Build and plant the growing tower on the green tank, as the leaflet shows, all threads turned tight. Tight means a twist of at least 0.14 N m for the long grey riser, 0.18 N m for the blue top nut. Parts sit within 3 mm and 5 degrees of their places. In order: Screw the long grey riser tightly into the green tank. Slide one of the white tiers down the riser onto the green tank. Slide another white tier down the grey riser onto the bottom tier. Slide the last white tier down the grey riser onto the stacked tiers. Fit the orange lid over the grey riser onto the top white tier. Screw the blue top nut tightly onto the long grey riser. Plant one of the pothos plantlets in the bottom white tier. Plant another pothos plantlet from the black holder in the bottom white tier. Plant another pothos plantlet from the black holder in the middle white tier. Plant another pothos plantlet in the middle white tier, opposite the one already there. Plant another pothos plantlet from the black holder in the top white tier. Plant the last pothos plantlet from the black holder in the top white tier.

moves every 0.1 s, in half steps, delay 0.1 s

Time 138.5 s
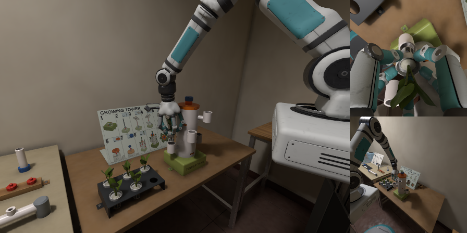C518 R499574425512599510577485561039t500472645i526492645m516522646r483522645l474491646e550436384

hold
hold
R502502500
R502508502i494502498m492492495
R504514502
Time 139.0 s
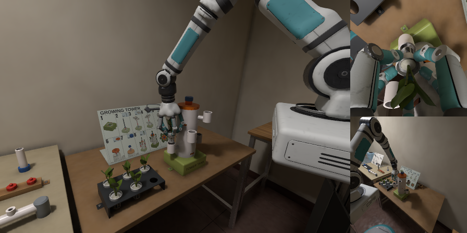C518 R499575425512599510577485562039t500472645i526492645m516522646r483522646l474491646e550436384

R504520500
R504530500
R504538502
R504536502
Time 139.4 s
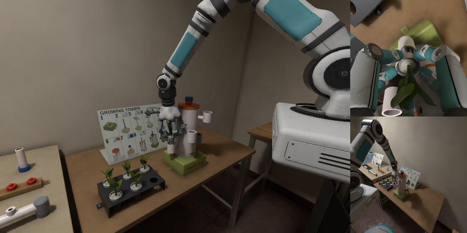C518 R499579425512599510577485562039t500472645i526491646m516522646r483522645l474491646e548439386

R504528500t500505498i495501498m494494496r505495497l507502497
R504516500t500502499i498501499m498498499r502498499l502501499
R504508500t500499500i501500500m500501500r500501500l499500500
R502502502
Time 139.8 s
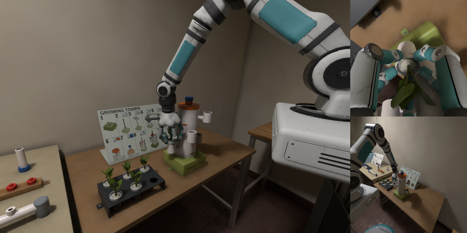C518 R500586425512599510577484562040t500472646i526491646m516522646r483522646l474491646e545443388

Rt500499500i501500500m500501500r500501500
Rt500499500i501500500m500501500r499501500l499500500
Rt500498500i502499500m501501500l498499500
hold
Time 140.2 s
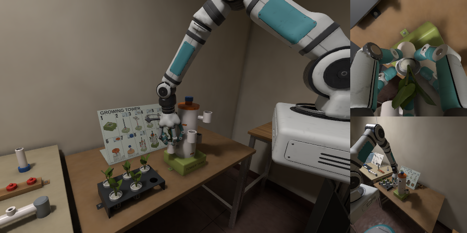C518 R500587426512599510577485562044t500470646i527491646m517524646r482524646l472491646e545443388

Ri502499500m502502500r499501500l498499500
R502494498t500497500i504499500m503503500r498503500l497499500
R500488498t500497501i503499501
R500472498t500494501i506498501m503505501r497505501l494499501
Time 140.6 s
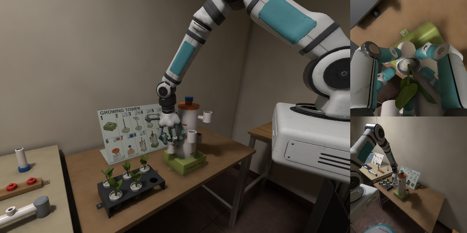C518 R500586426512599510577485562049t500467646i530490646m519526646r481526646l469490646e545443388

R498456498
R496432496m502503500
R495414493r499502500l498499500
R493424493500498500500i501500500
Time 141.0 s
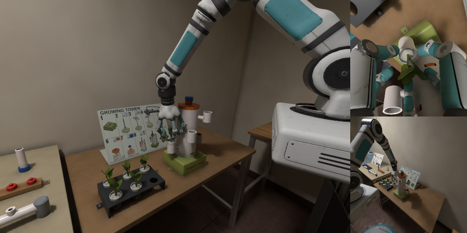C518 R498575425511599510577485562058t500462647i535488647m522530647r478530647l464489647e549438385

R487448493500490502500
R471468487497464506500
R456476481497436508500
R448486474499416508500
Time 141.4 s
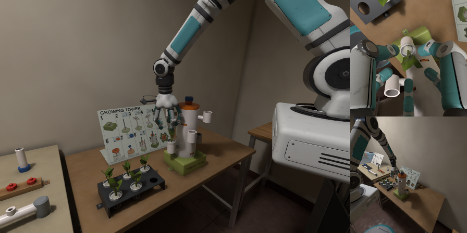C518 R493564422507599511565487575060t500462647i536488647m522530646r478531647l464488647e553432380

R445494466501404510500
R448516462499398506500
R452536463500398500500
R459558466501398494500
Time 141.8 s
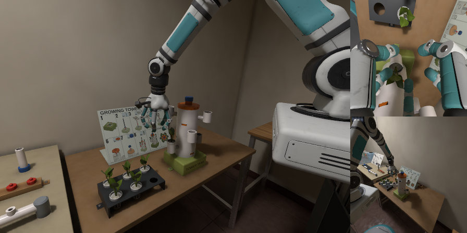C518 R482565416495599511509489599060t500462647i536488647m522530646r478531647l464488647e552432377

R465568466499400492500
R471576471499406492500
R475576473499414494500
R484564482498440496500
